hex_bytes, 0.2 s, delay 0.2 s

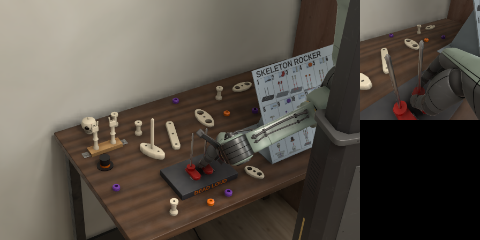R 114 1166 1371, -48 85 23, 45 1 89, 7, tips 20 40 148, 21 78 150, 8 54 76, -14 52 67. Base. Camera 1216, 2 60 80, 100 -3 0

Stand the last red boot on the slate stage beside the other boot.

8068027F37C4802861FFF800800800800800800800800800800800800800800800
